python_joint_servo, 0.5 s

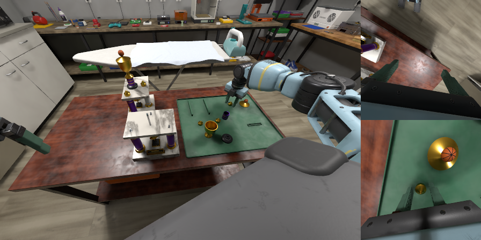R joints 109 55 -92 52 92 -76 -109, 580 -559 19, 0 -1 -100, -96 -27 0, 41. L joints 128 54 -79 110 -81 103 -122, 477 265 246, 0 0 -100, 0 100 0, 110. Torso joints 336. Base. Head -26 49. Camera 207 -34 513, 59 -28 -76, -44 -90 0
right.servo_j([1.910, 0.967, -1.607, 0.908, 1.598, -1.326, -1.907])
right.gripper.move(0.041)
left.servo_j([2.240, 0.936, -1.385, 1.928, -1.408, 1.805, -2.124])
left.gripper.move(0.110)
torso.move(0.336)
base.move(0.000, 0.000, 0.000)
head.move(-0.451, 0.859)

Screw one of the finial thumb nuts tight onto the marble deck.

right.servo_j([1.924, 0.976, -1.604, 0.929, 1.592, -1.342, -1.900])
right.gripper.move(0.021)
